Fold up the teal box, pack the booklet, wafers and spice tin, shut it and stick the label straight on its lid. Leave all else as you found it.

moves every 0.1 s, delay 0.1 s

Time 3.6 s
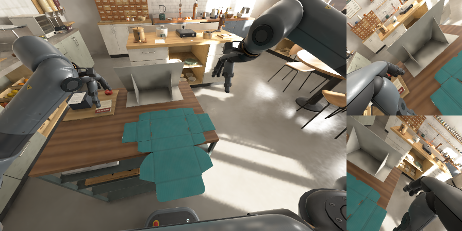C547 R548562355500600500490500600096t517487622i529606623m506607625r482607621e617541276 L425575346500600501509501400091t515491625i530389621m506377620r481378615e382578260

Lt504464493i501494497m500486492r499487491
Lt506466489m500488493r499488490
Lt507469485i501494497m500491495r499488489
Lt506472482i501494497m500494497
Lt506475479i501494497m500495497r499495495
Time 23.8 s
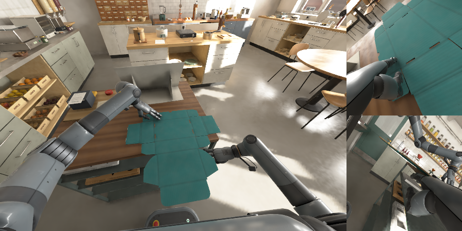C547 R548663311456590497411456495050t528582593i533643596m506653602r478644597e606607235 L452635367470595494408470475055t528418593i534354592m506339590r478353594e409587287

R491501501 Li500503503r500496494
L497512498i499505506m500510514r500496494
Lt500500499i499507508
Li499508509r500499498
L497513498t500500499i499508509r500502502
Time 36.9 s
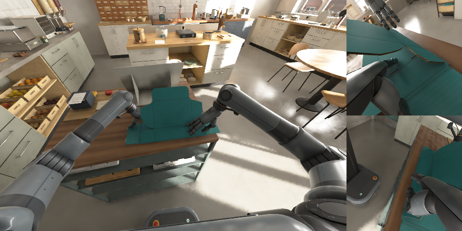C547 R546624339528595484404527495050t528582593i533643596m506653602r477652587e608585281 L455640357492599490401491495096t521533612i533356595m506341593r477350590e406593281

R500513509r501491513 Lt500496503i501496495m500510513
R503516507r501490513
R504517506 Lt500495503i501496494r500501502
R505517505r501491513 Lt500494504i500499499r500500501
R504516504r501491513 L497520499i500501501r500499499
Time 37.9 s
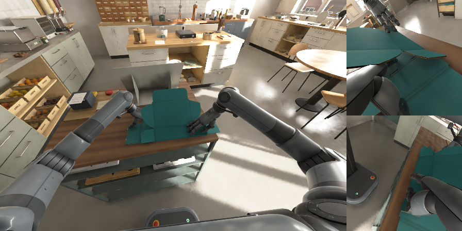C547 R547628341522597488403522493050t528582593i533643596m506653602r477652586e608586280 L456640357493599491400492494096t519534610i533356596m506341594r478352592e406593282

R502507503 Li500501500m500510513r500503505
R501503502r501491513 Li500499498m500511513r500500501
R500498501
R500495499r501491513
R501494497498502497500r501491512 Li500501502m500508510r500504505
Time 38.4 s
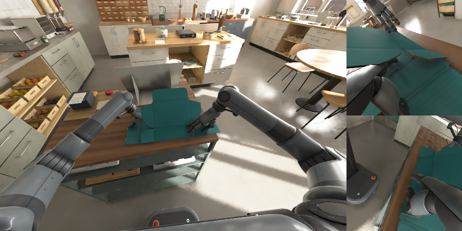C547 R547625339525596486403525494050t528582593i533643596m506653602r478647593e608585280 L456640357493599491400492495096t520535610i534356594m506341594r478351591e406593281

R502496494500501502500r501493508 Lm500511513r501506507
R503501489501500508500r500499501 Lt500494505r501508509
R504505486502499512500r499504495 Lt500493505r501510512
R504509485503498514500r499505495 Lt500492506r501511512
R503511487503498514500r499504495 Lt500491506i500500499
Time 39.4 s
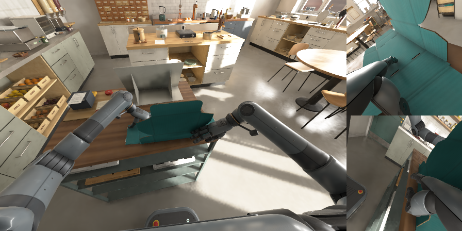C547 R548631326490599494401489492050t528582593i533643596m506653602r478647594e616590256 L456640357494599491400493495096t521535610i533357595m506342595r478353593e406593281

R499511494500500507500r500504494
R498514493500500509500r500500499
R498516493500500510500r500499501
R499515494500500509500
R499511496500500506500r500501499
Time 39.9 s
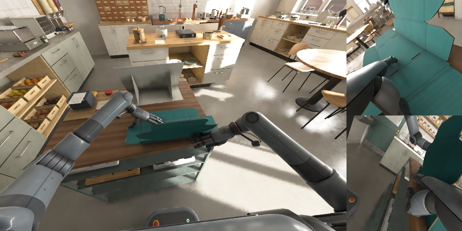C547 R547637321474596495404473491050t528582593i533643596m506653602r478646596e615595248 L456640357494599491400493495096t521535610i533357595m506342595r478353593e406593281

R499506500500500503500
hold
Rr500499500
Rr500499501
Rr500497503
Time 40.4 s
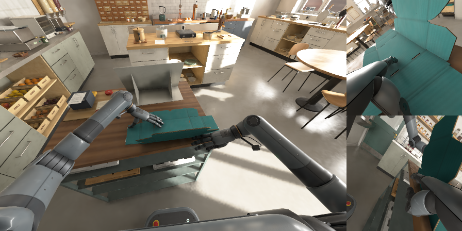C547 R547639320471596496405471491050t528582593i533643596m506653602r478646595e615595246 L456640357494599491400493495096t521535610i533357595m506342595r478353593e406593281

Rr500497504
R498502504r500498503
Rr500500501
Rr500500499
hold
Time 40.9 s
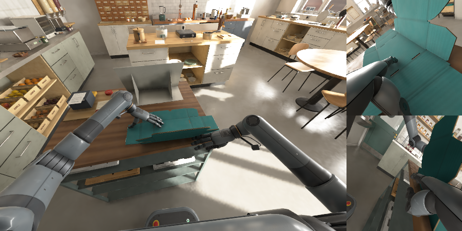C547 R547639320471596496405471491050t528582593i533643596m506653602r478644598e614596247 L456640357494599491400493495096t521535610i533357595m506342595r478353593e406593281

Rr500503496
hold
R507502501 L495518498
R518502499500502500500 L495515498
R531501497501504500500 L495508497
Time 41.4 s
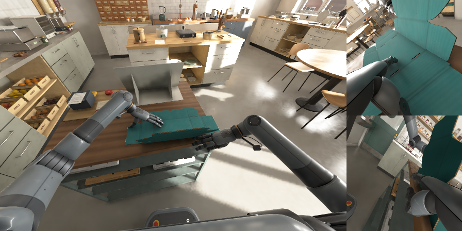C547 R551639319471596496405471492050t528582593i533643596m506653602r478646596e615595244 L456640357493599491400493495096t521534610i533357595m506342595r478353593e406593280

R542500496501504499500 L497500496
R547498502500504497500 L502495489499498503500t499499501i500501501m500506507r500503504
R547495510500505495500e508484498 L508493480501498503500t500501500m500507508r500501502
R542493517500505493500 L515494470503498503500t500502499m500505506r500500501
R535493523501505493500 L519497464505497503500i500500501r500499499
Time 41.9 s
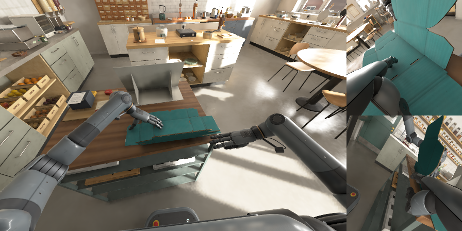C547 R575637322477597500403477500050t528582593i533643596m506653602r478646596e620588238 L459637348491599493401491492096t521529615i533357596m506351605r478357599e401595273

R520496527501504494500 L515502472t500502499m500498499r500499498
R506499518 L506503488501499500500m500494494
Lm500492490
Lm500496494
Lm500497496
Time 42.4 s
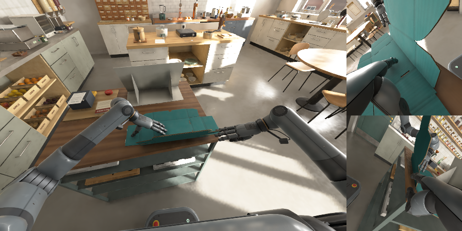C547 R580636329482598501402482504050t528582593i533643596m506653602r478646595e620587243 L463637341491599495401490489096t521528615i533357597m506345599r478356597e399597267

hold
R501499495 L501496501501500500500m500498498
R501498489500500502500 L503490503502501499500m500501501
R500498500501500501500 L505492500502500499500
R499498525503502498500 L507502492502500500500m500503503
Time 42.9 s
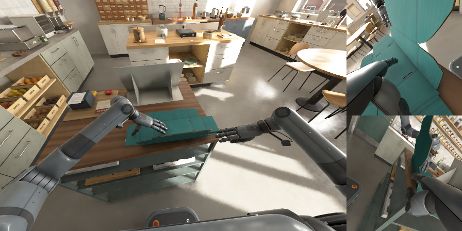C547 R580635328480598502402480504050t528582593i533643596m506653602r478646595e620587242 L464634342491600498401491490096t521528615i533357597m506345599r478356597e399597268

R497499545503503496500 L505513491
R495499552503503495500 L502517496501500500500
R494499552503503495500 L499516500
R495498551504503495500 L499512500
R495499551504504495500 L499511499t499504498m500503504
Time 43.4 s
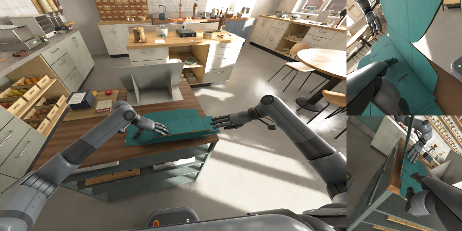C547 R578634354488599508401488508050t528582593i533643596m506653602r478646595e614589264 L466639340491600500401492489096t521529615i533357597m506345599r478356597e398599266

R494500552504504495500 Lt499504497m500505506
R493501552504503495500 Lm500504506
R492501552503502496500 Lm500505506
R490503551502502497500 Lm500507509
R488507550 Lt500498501m500509510
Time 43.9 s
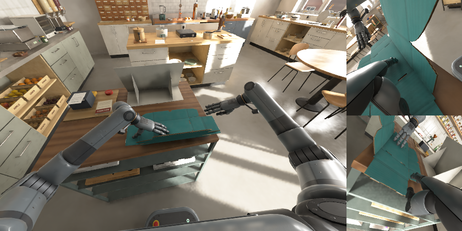C547 R574635383496599513401494513050t528582593i533643596m506653602r478646595e601587287 L466640340493600501401493489096t520533611i533357597m506345599r478356597e398599265

R486512542
R483516530501500499500
R485517518
R489515509
R493510504
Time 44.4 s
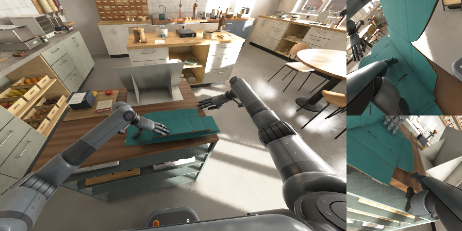C547 R567641394497599514401495513050t528582593i533643596m506653602r478646595e585583302 L466640340493600501401494489096t520533611i533357597m506345600r478356597e398600265

R497505502
hold
hold
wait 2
R500501500
hold
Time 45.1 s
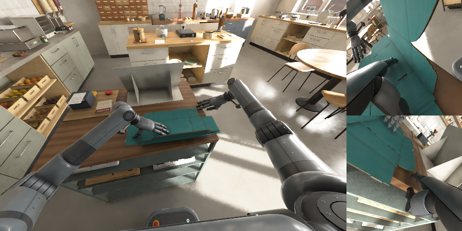C547 R567642394497599515401495513050t528582593i533643596m506653602r478646595e584583301 L466640340493600501401494489096t520533611i533357597m506346600r478356597e398600265

hold
hold
L498511499
L498513499
R500501501 L498515499
L498516499
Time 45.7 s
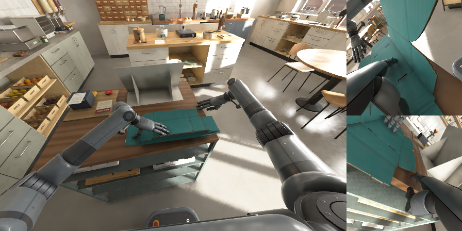C547 R567642394497599515401495513050t528582593i533643596m506653602r478646595e584584302 L466640340494600501401494489096t520533611i533357597m506345599r478356597e398600266

L498517499t500499501m500503503
hold
Lm500504504
R500502502500500500500 Lm500508509
L497515499m500510511r500501502
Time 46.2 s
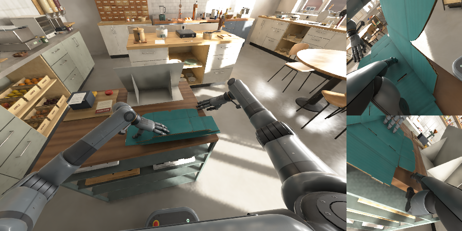C547 R567642394497599515401495513050t528582593i533643596m506653602r478646595e585584302 L466640341493600502401493489096t520535610i533357596m506344597r478356597e398600266

Li500500499m500509510r500502504
R496502503 L497516499
R492504503 L496518499
R485505502 Li500500501m500504506r500497495
R479505500499499500500 Lr500496494
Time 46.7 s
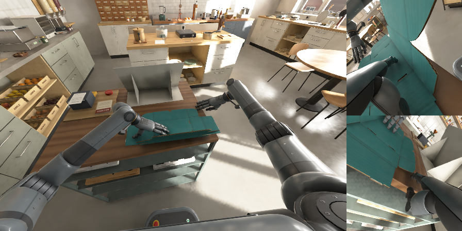C547 R562643394497599515401495513050t528582593i533642597m506653602r478646595e584585301 L466640341493600502401493489096t520535609i533356595m506343597r478355596e398600266

R474503499
R471501498t500501501 L496517499497500502500i500502502m500508510r500500499
R463503497t501505499i500502498e500508495 L496518499i500501501m500511513r500502503
R456507497i500503497 L496518499497500502500r500503504
R450510498498497500500 L495519499
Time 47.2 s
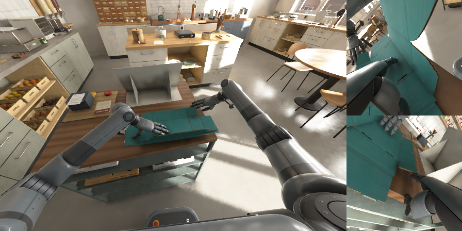C547 R553640394496599516401494514067t521564611i533644596m506653601r478646595e584587301 L464641342494600502401494488096t520536608i533357596m506343597r478355595e397600266

R496504505499500499500t507518485 L496504505499500499500i500501501m500504505 B500500500
R504508507 L497504506t501495505i500502502m500505506
Rt508521483 Lt501495505i500501501m500504505
R489501501t503512490 L498506500t498494505m500504504
R489502501 Lt498492505i500499499
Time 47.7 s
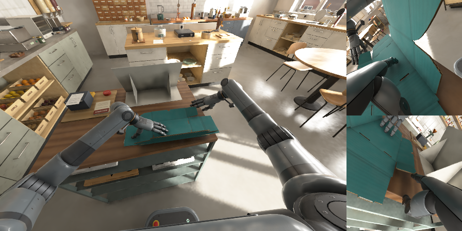C547 R555639393497599515401495514065t524568610i534645594m506653602r478646595e585587299 L464640341494600502401494487096t522534611i533358597m506345599r478356597e397600265

R490502502 L499507501t499492505
hold
hold
R492502502
R494501503499498500500
R497499505497497498500
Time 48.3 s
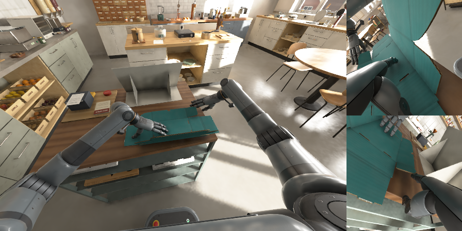C547 R555639393497599515401495513065t524568610i534645594m506653602r478646595e585586300 L464640341494600502401494487096t522533611i533357596m506345599r478356597e397600265

R499496506497496497500t503511492
R498494505497497495500t502508494
R497495503497498492500t501506496
R500498501498500490500 L499507500
R500499500499500492500
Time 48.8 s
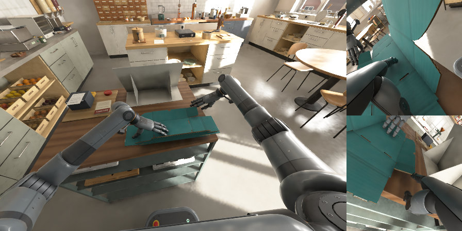C547 R556637394506599510400506508056t526577604i534645594m506653602r478646595e581581304 L465640341493600502401494488096t522532612i533357596m506345599r478356597e398600265

R500500500500500495500
L500507500500501499500
hold
hold
R500501501 L500507500
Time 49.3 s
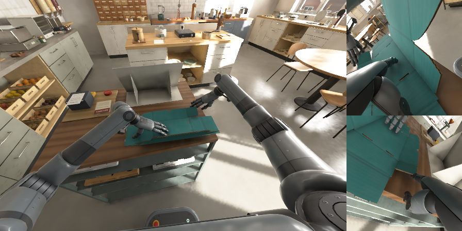C547 R556637394512599510401512508056t526576605i534645594m506653602r478646595e581582304 L465640341493600502401494488096t523533611i533357596m506346599r478356597e398600265

L499507500
R499501502 L499508500
L499511500
R498501502 L499514500499500499500
L499515500t497499501m500502503
L498516500m500504506
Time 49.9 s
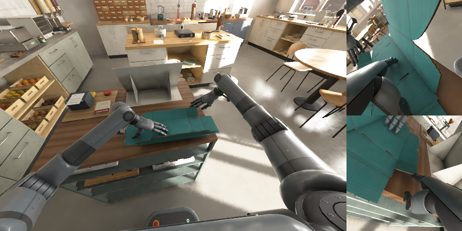C547 R556637395512599510401512508056t526576605i534645594m506653602r478646595e581581304 L465640342493600503401494487096t523534611i533357596m506345599r478356597e398600265

Lt498498502
Lm500509510
Lt498496504m500507509
Li500501501m500506507
Rt500497497i500503496
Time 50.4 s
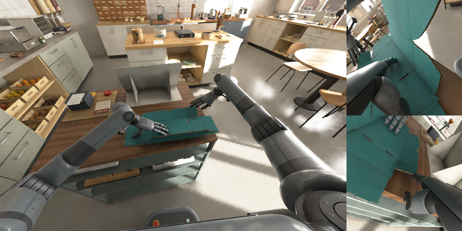C547 R556637395512599510401511509056t526576605i534645594m506653602r478646595e581581305 L465640342493600503401493487096t522534611i533357596m506344598r478356597e398600265

Rt502505488i501504495 L498517500
Rt502506486i500504494 L498518500
Rt502506487i500504494
Lt498496503m500505506
Lt498494504m500506507r500500501
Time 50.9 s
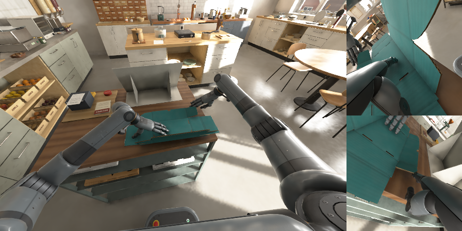C547 R556637395512599510401511508052t529582588i534649587m506653602r478646595e581582305 L464640342492600503401492487096t523533611i533357596m506343596r478356597e398600266

Ri500500501 Lt498492505i500502502m500508509r500501502
Ri500497505 Li500502503m500511512
Rt500500502i499494509 Lt498491506i500503503m500511512r500502502
Rt500500503i499491512 Li500502503m500511512r500499498
Rt499500503
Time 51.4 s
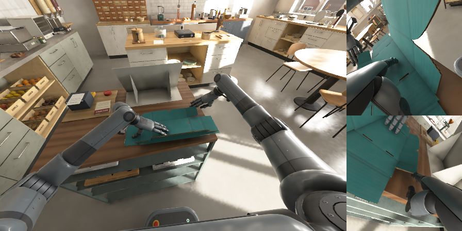C547 R556637395512599510401511508049t529583589i533644596m506653602r478646595e580581305 L465640342493600503401494487096t523535610i533358597m506344598r478356598e398600266

Rt499499504i500498502
Ri500503496 Lt497496503i500497495m500505507r500500501
Li501496494m500507508
Lm500509510
R499503503i501504495 Li500500499m500511512r500500499
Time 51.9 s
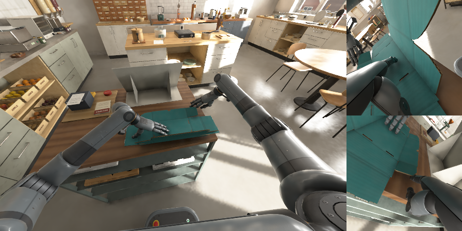C547 R556637395512599510401511508049t528582593i533641599m506653602r478646595e580581305 L465640342493600503401494487096t522535609i534354592m506344597r478355597e398600265

Ri501504495 Lt498495504i500502503m500511512r500499498
R499503503i501504495 L496518500i500503504r500496495
Ri501504495
Ri501504495
R498502503i501504494
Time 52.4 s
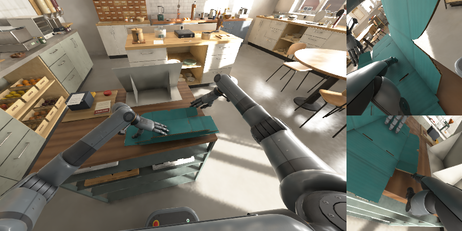C547 R556637395512599510401511508052t528582593i534646592m506653602r478646595e580581305 L465641342494600503401494487096t522536609i533357596m506344598r478352593e398600265

R496504503501499501500i500504494
R493505503502498501500i500502497
R489507502503498501500i500499500
R485507502504498501500i500498503
R482506501503499501500i499494508
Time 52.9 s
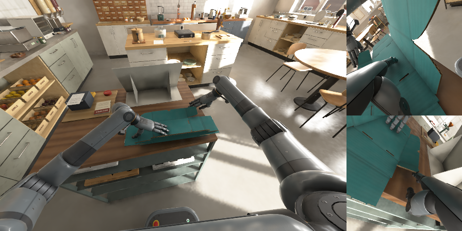C547 R552639395510598515401509506052t528582593i534648590m506653602r478646595e581584303 L465641342494600503401494487096t522536609i533357596m506344598r478352592e398600265

R480504500i499490512
R479502500i499490511
R480502500500499500500i499492508
R482501499499498502500i500498502
R483500499498497504500i501505495
